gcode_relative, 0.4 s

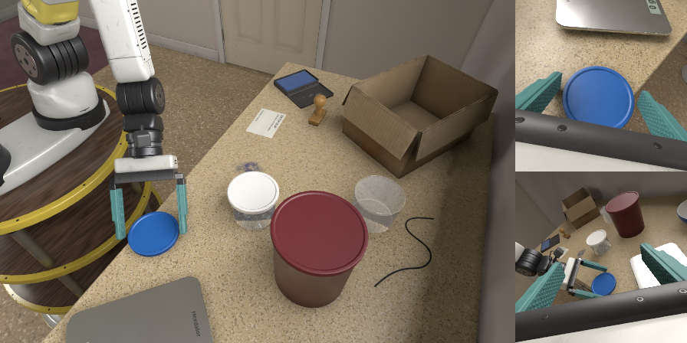R 503 -206 277, 49 78 -38, 77 -59 -22, 110. L 527 -9 18, 47 -58 -67, -78 -63 0, 110. Camera 904 -178 576, -38 55 -74, 83 56 -2

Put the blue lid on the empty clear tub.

T1 G91 G1 X-0.4 Y-0.1 Z0.1
T2 G91 G1 X-0.1 Y-0.7 Z-1.9 A0.0 B0.0 C0.0 S97.0
